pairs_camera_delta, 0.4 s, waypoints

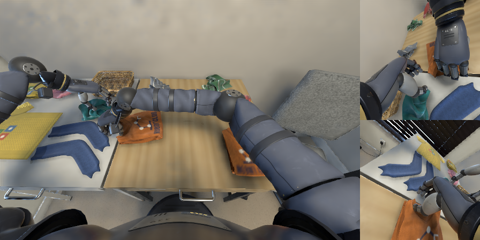R -280 56 538, -7 61 79, -100 -8 -3, 31, tips 15 24 125, 21 70 125, 4 70 125, -12 70 122, -28 72 109. L -347 -63 548, 0 62 79, -82 45 -35, 41, tips 15 -19 124, 21 -75 125, 4 -75 125, -12 -76 122, -28 -78 109. Base. Head 0 52. Camera 1326, 0 -61 -79

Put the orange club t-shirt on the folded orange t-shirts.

R: position x=+82 y=-31 z=-3 rotation rx=+0.2 ry=+0.1 rz=-3.7 grip=+13 thumb thumb_x=+0 thumb_y=-6 thumb_z=+0 index index_x=+0 index_y=+6 index_z=+0 middle middle_x=+0 middle_y=+6 middle_z=+0 ring ring_x=+0 ring_y=+7 ring_z=+0 little little_x=+1 little_y=+6 little_z=+0 | L: position x=-2 y=+23 z=-16 rotation rx=+0.1 ry=+4.3 rz=+5.3 grip=+3 thumb thumb_x=+0 thumb_y=+2 thumb_z=+0 index index_x=+0 index_y=-1 index_z=+0 middle middle_x=+0 middle_y=-1 middle_z=+0 ring ring_x=+0 ring_y=-1 ring_z=+0 little little_x=+0 little_y=-1 little_z=+0 | base forward=+0 left=+0 turn_left=+0.0 | head pan=-0.1 tilt=+0.0
